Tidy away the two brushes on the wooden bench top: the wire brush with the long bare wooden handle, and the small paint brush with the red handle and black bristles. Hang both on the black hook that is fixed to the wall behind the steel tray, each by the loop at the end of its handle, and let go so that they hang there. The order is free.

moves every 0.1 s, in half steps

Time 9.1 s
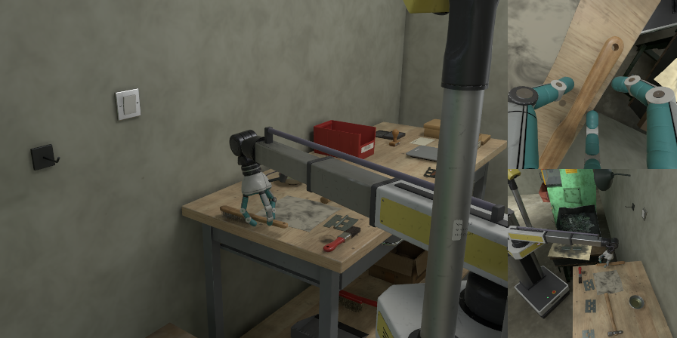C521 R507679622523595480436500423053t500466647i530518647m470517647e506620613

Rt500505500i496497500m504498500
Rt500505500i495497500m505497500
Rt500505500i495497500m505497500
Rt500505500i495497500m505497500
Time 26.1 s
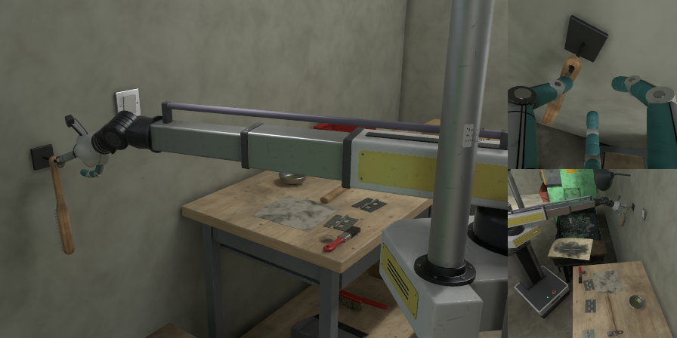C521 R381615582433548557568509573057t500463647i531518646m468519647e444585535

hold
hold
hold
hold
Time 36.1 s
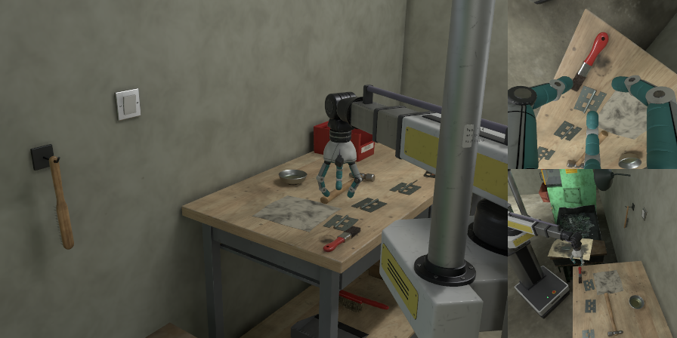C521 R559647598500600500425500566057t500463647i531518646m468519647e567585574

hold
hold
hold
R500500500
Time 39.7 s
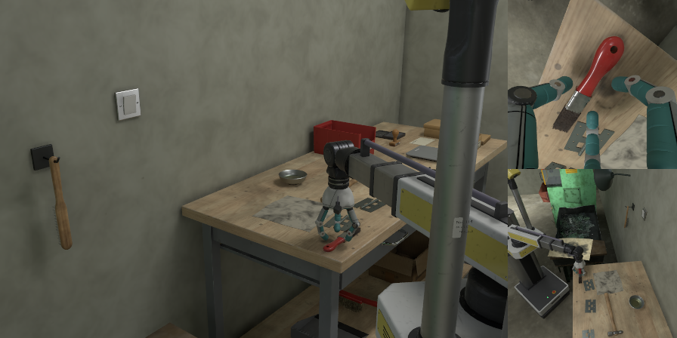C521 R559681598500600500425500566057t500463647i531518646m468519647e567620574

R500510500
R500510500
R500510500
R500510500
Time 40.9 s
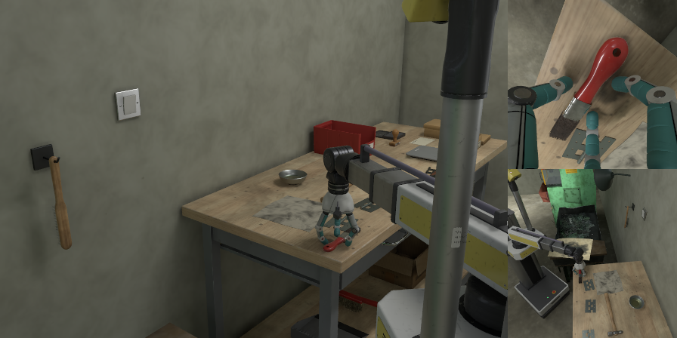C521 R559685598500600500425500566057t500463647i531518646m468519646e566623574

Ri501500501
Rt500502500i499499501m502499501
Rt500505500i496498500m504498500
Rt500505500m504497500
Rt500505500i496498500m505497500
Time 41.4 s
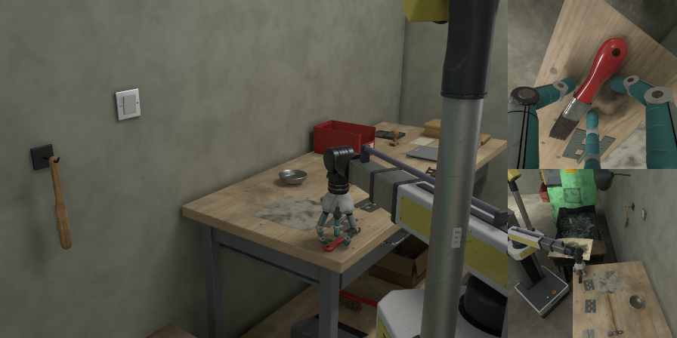C521 R559685598500600500425500566052t500468647i530517646m470517647e567623574

Rt500505500i496498500
Rt500505500i496498500m504497500
Rt500505500i496497500m505497500
Rt500505500i496498500
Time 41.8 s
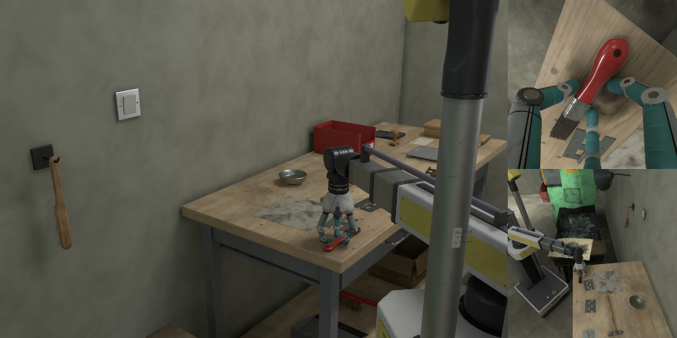C521 R559685598500600500425500566042t500473647i526515646m474515647e567623574

Rt500505500i496498500m504497500
Rt500505500i496498500m504497500
Rt500506500i496497500m505497500
Rt500501500i496497500m500499500
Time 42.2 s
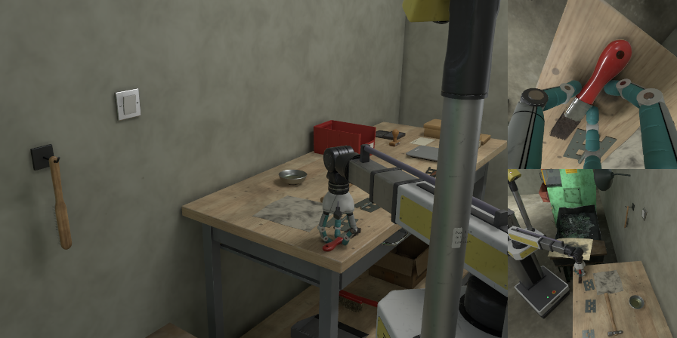C521 R559685598501600500425500566035t500476647i522513647m477514647e566623574

Rt500500499i496497500
Ri496497500m499500500
Ri496497500
R500500502i496498500m500501500
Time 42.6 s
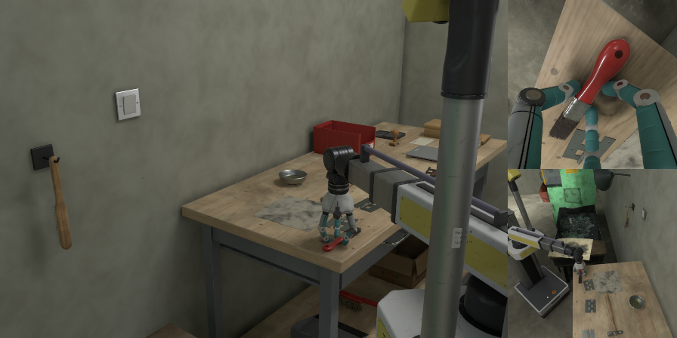C521 R559685598500600500425500566035t500474647i519511647m476513647e566623574

Rt500501500i495497500
hold
Ri495497500
Rt500507497i493496496m508495497
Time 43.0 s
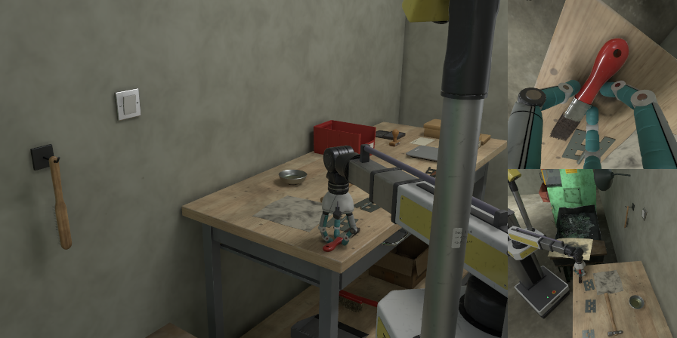C521 R559685598500600500425500566033t500474647i517510647m476514647e567623574

Rt500516493i482489489m519489491
Rt500524488i475485482m527484484
Rt500524488i478483483m521486487
Rt500526487i486483488m510488493
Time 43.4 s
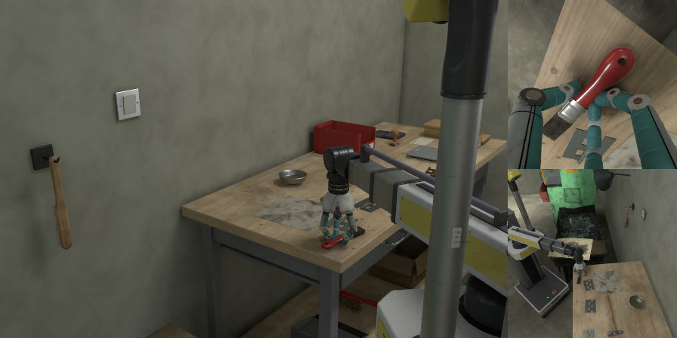C521 R559685598500600500425500566015t500476646i504509641m492508640e567623574

Ri491482491m506490496
Rt500522490i496483495m501491499
Rt500518492i500484496m497492500
R500498500t500520491i500483495
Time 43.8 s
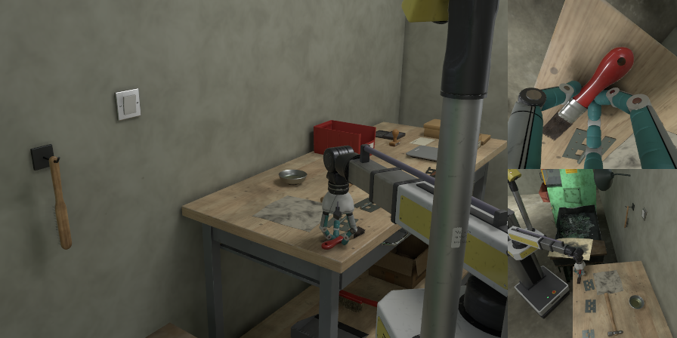C521 R559685598500600500425500566016t500475646i505509642m491508642e567623574

R500492500t500522490i500482495e500492500
R500482500t500523489m497492500e500482500
R500470500i501482495m496492500e500472500
R500460500e500462500
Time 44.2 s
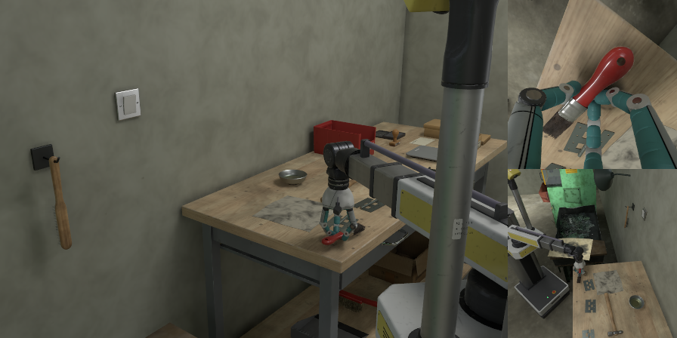C521 R559681598500600500425500566016t500475646i505508642m490508642e567620574

R500450500t500524488i499480494m498491499e500456500
R500442500t500526487i497478492m500489498e500454500
R500440500t500527486i496477491m501488497e500454500
R500440500i495476489m501488496e500454500
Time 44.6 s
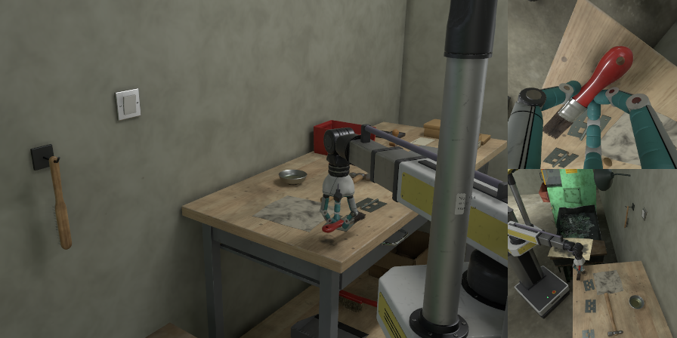C521 R559671598500600500425500566015t500475646i505508642m491508642e567610574

R500442500e500454500
R500440500i496477490m500488497e500454500
R500440500e500454500
R500440500m498487498e500454500
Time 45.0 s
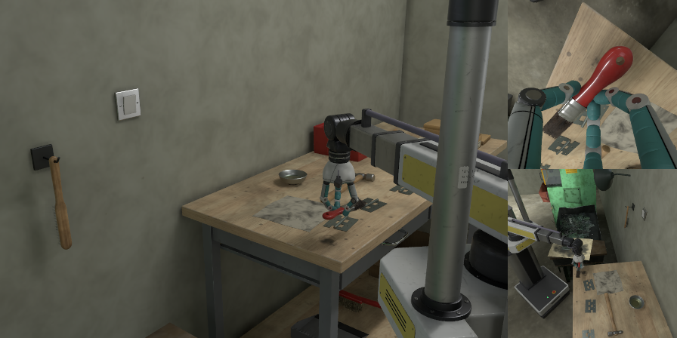C521 R559661598500600500425500566015t500475646i505508642m491507642e566600574

R500442500e500454500
R500440500e500454500
R502440500t500528485i497478491m498487497e500454500
R502440500e500454498
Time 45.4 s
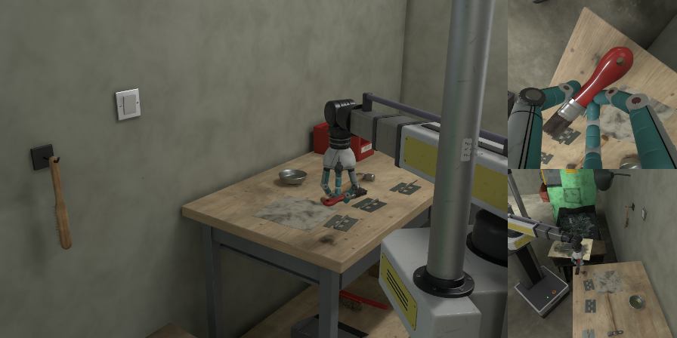C521 R559651598500600500425500566015t500474646i505507642m490507642e566590574

R500440500i497479492m497486498e500454500
R500440500e500454500
R500442500e500454500
R500440498e500454498
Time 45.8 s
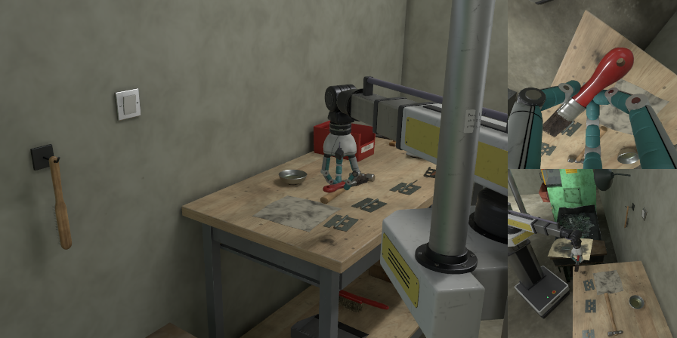C521 R559641598500600500425500566015t500474646i505507642m490507642e567580574

R500444500e500454500
R500452500e500454500
R500466500e500466500
R500482500e500484500
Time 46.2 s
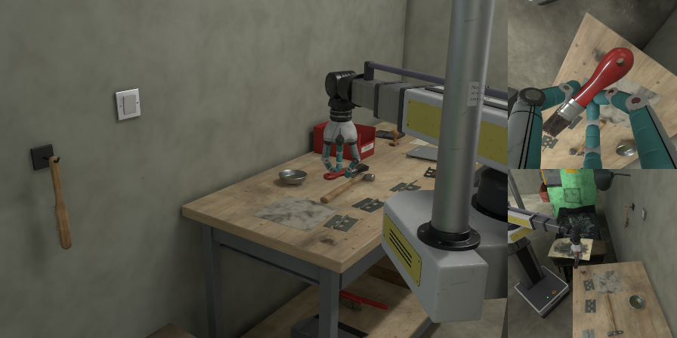C521 R559632598500600500425500566015t500474646i505507642m490507642e567571574

hold
R500500500
hold
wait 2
R481500490515502504500
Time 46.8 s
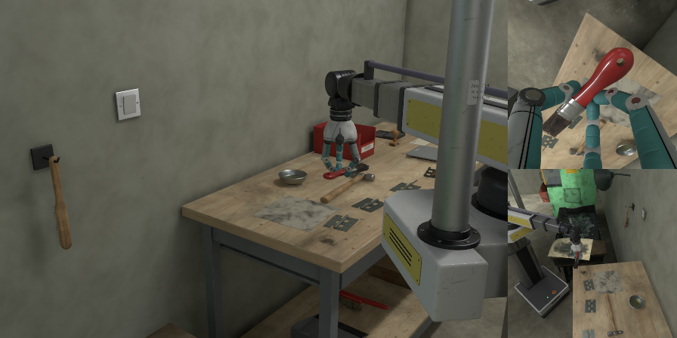C521 R559632598500600500425500566015t500474646i505507642m490507642e567571574

R459496477530506512500
R437486461541512519500
R422476457544518527500
R410468455542522533500
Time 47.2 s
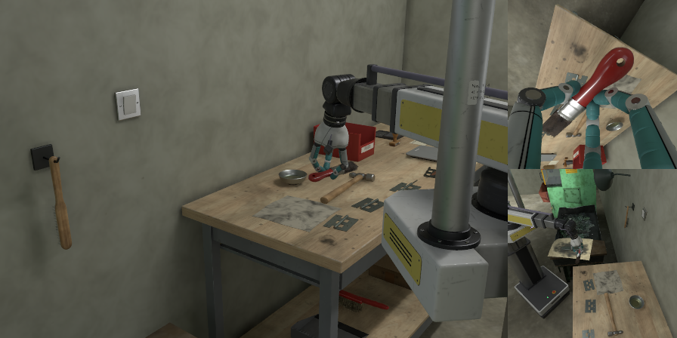C521 R547630592489596526432474569015t500474646i505507642m490507642e563571553

R399462452537524540500
R393460451527524543500t500529484i499479493
R387462452515522542500
R383470454503522540500
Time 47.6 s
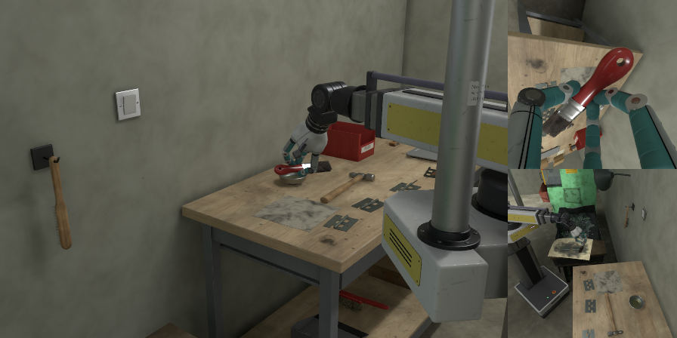C521 R524621583470582548457443570015t500474646i505507642m490507642e556571532

R380478456495522537500
R380488456486522534500
R378494459482522530500
R376496461477522529500
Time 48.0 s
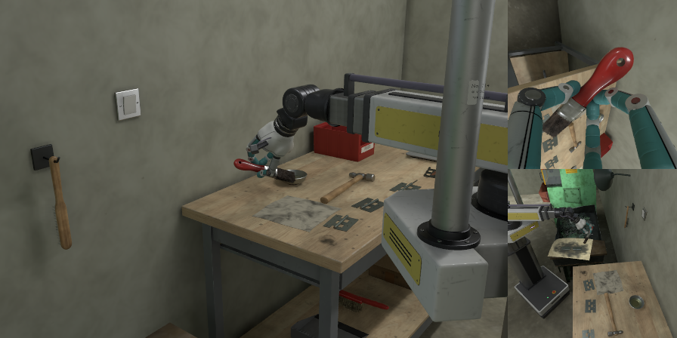C521 R498618573459578548483442580015t500474646i505507642m490507642e540571525

R376496463477522529500
R376496463477522527500
R377496465477522527500
R375494469477522527500
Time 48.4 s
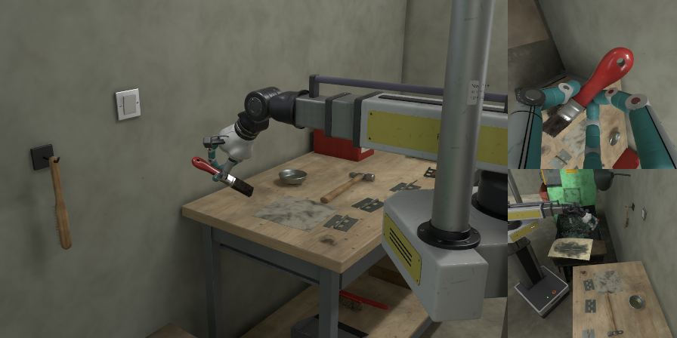C521 R472617565451576543508455589015t500474646i505507642m490507642e521571523

R375492471477520525500
R374490475477520523500
R372492478477520523500
R373494484478520521500
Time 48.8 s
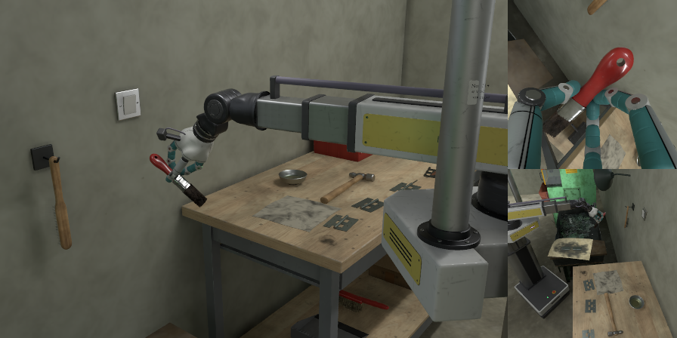C521 R445616560444574538528473592015t500474646i505507642m490507642e500571522

R372494488478520519500
R370496494480518517500
R371496498480516515500
R372496508484514514500
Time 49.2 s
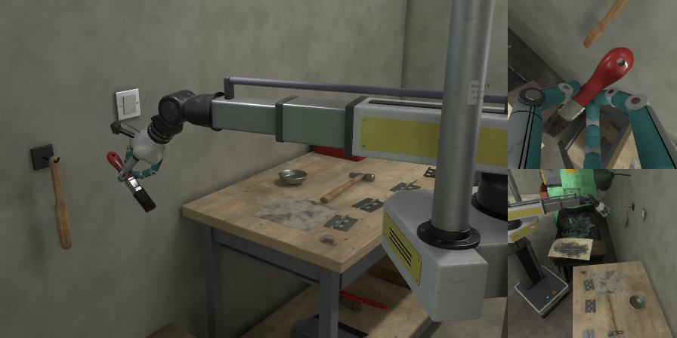C521 R421615558441573536541489590015t500474646i505507642m490507642e476571524

R373496518487512512500
R377498533491510507500
R384500541492506503500
R416504539494502501500
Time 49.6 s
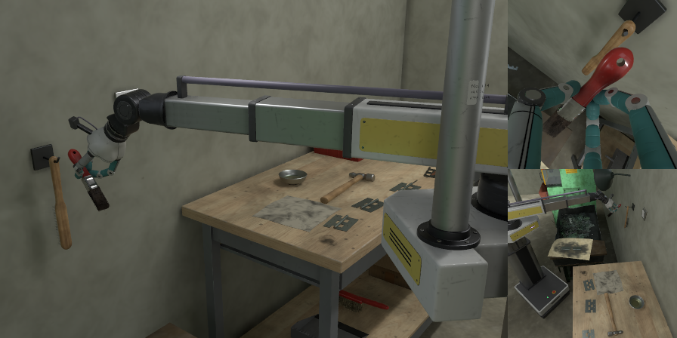C521 R391615564439572534549501587015t500474646i505507642m490507642e451571531

R451506528496502497500
R478506519496502497500
R485504512
hold
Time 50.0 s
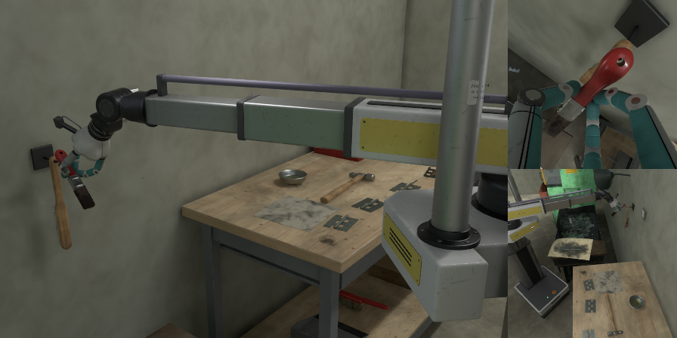C521 R384616568441574532551503586015t500474646i505507642m490507643e442571537

hold
hold
hold
R500502502500498498500
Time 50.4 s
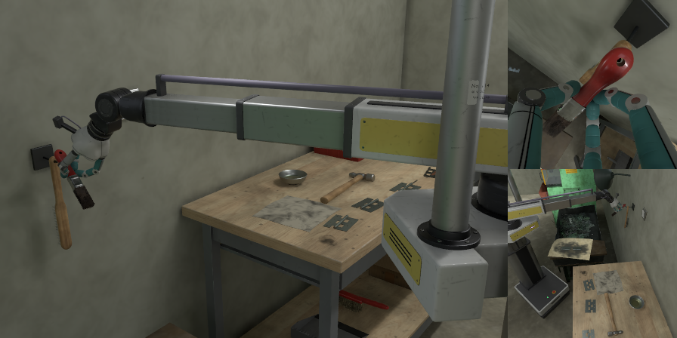C521 R384616569441574532550502586015t500474646i505507642m490507643e442571537

R500504504
hold
R498502502498500498500
R498504502
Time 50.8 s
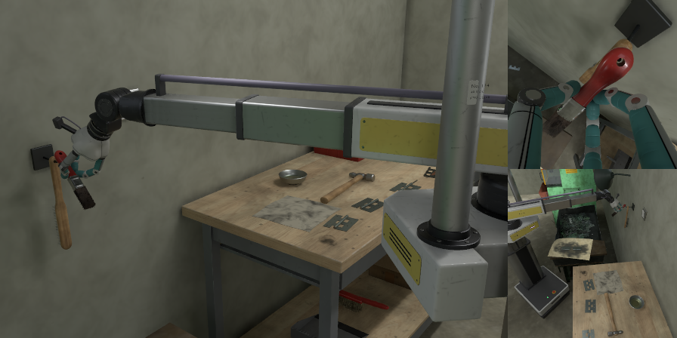C521 R384617569442575531550502587015t500474646i505507642m490507643e441571538

R496504502498500498500
R496504502498500496500
R496504502
R498504502
